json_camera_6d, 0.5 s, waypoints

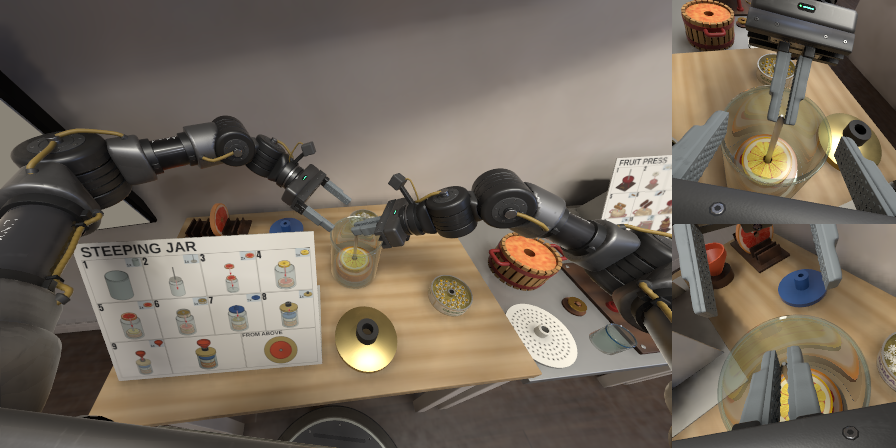R 54 10 562, -75 15 64, 41 -64 64, 8. L 3 -28 554, 79 60 10, -41 65 -64, 91. Base. Head 5 45. Camera 579, 0 -70 -71
{"right": {"position": [0.054, 0.010, 0.562], "rotation": [-0.510, -0.750, -0.421, 0.414, -0.643, 0.644], "gripper": 0.008}, "left": {"position": [0.003, -0.028, 0.554], "rotation": [0.449, -0.472, -0.759, -0.410, 0.646, -0.644], "gripper": 0.091}, "base": [0.000, 0.000, 0.000], "head": [0.091, 0.789]}

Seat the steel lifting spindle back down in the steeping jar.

{"right": {"position": [0.055, 0.015, 0.567], "rotation": [-0.507, -0.751, -0.422, 0.414, -0.642, 0.645], "gripper": 0.000}, "left": {"position": [0.000, -0.029, 0.555], "rotation": [0.466, -0.465, -0.753, -0.407, 0.644, -0.648], "gripper": 0.091}, "base": [0.000, 0.000, 0.000], "head": [0.091, 0.789]}
